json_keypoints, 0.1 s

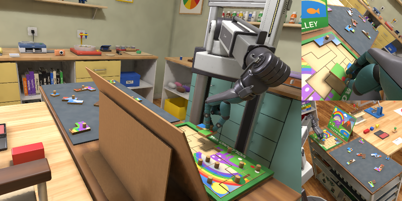R 587 202 74, 3 0 -100, -14 -99 0, 4, tips 15 39 122, 24 60 122, 6 56 123, -8 30 72, -17 31 64. Base. Camera 1194 398 360, -76 -56 -34, -62 78 9
{"arm": {"points": [583.7, 202.1, 194.0, 589.0, 214.1, 74.1, 585.7, 190.2, 74.0], "thumb": [15.1, 39.0, 122.1], "index": [23.6, 59.9, 122.3], "middle": [6.2, 56.3, 122.7], "ring": [-7.9, 29.7, 71.9], "little": [-17.4, 31.2, 64.4]}, "base": [0.0, 0.0, 0.000]}

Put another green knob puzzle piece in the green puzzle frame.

{"arm": {"points": [580.2, 209.8, 182.9, 586.1, 219.2, 63.0, 581.7, 199.7, 62.9], "thumb": [15.1, 43.9, 120.3], "index": [22.9, 56.4, 121.4], "middle": [6.2, 54.8, 122.1], "ring": [-8.2, 29.7, 71.6], "little": [-16.7, 31.4, 64.8]}, "base": [0.2, -0.1, 0.000]}
